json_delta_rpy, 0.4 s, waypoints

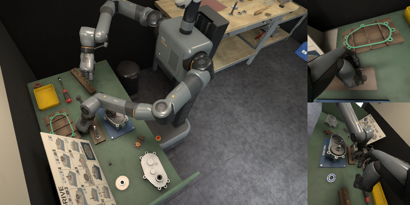R 535 -134 1014, 0 -1 -100, 58 81 0, 9, tips 17 29 108, 26 64 109, 6 44 75, -13 40 67. L 657 22 832, -30 -34 -89, -85 -32 41, 7, tips 17 -30 108, 25 -63 109, 6 -44 75, -13 -40 66. Base. Camera 678 600 1807, -37 -44 -82, -85 52 10

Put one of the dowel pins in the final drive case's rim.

{"right": {"position": {"x": 0.2, "y": 0.4, "z": -0.5}, "thumb": {"thumb_x": -0.7, "thumb_y": 0.3, "thumb_z": 0.4}, "index": {"index_x": -0.3, "index_y": -0.6, "index_z": -0.2}, "middle": {"middle_x": 0.0, "middle_y": 0.0, "middle_z": 0.1}, "ring": {"ring_x": -0.2, "ring_y": -0.1, "ring_z": 0.4}}, "left": {"position": {"x": 0.8, "y": -1.2, "z": -1.4}, "rotation": {"roll": 0.5, "pitch": -0.3, "yaw": 0.1}, "grip": 0.03, "thumb": {"thumb_x": 0.0, "thumb_y": -3.0, "thumb_z": 0.0}, "index": {"index_x": -0.5, "index_y": 3.5, "index_z": 0.0}, "middle": {"middle_x": 0.0, "middle_y": -0.1, "middle_z": 0.0}, "ring": {"ring_x": -0.1, "ring_y": -0.1, "ring_z": -0.3}}, "base": {"forward": -0.4, "left": 0.0, "turn_left": 0.0}}
